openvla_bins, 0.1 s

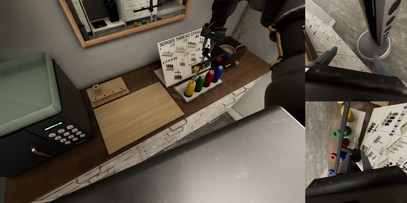R 304 -293 716, 0 54 84, -85 -44 29, 28. L -214 451 555, 65 26 72, -39 92 1, 110. Base. Head -22 57. Camera 1621, 0 -54 -84

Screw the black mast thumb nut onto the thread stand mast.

128 128 128 128 128 128 102 128 128 128 128 128 128 255 128 128 128 128 128
